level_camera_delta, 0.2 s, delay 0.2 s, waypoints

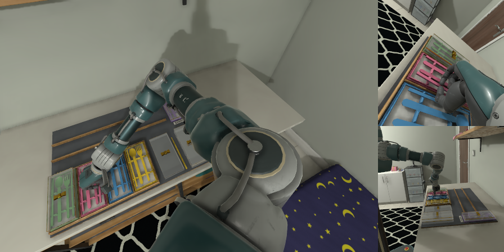R -373 673 163, -4 100 -1, -94 -4 -35, 0, tips 18 37 106, 19 54 108, 6 44 64, -10 42 57, -21 41 52. Base. Head -56 55. Camera 715, 0 82 57, 100 0 0

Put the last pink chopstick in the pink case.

R499501498500497500500t501504499i500497499m500500500r501500500l501500500 B500500500 E501500
